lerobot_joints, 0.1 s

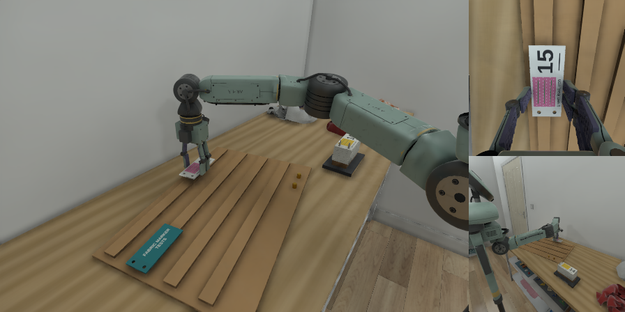R joints 26 100 -94 67 -79 90 113, 858 79 58, 0 0 -100, -95 -30 0, 55. Torso joints 618. Base. Camera 296 500 479, 59 -64 -49, -73 -68 0
{"j1.pos": 26.4, "j2.pos": 100.0, "j3.pos": -94.1, "j4.pos": 66.8, "j5.pos": -79.4, "j6.pos": 90.2, "j7.pos": 112.5, "grip.pos": 46, "t1.pos": 618.3, "forward.pos": 0.0, "left.pos": 0.0, "turn_left.pos": 0.0}

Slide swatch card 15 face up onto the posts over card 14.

{"j1.pos": 34.8, "j2.pos": 102.0, "j3.pos": -91.8, "j4.pos": 76.2, "j5.pos": -78.1, "j6.pos": 91.2, "j7.pos": 115.3, "grip.pos": 40, "t1.pos": 618.3, "forward.pos": 0.0, "left.pos": 0.0, "turn_left.pos": 0.0}
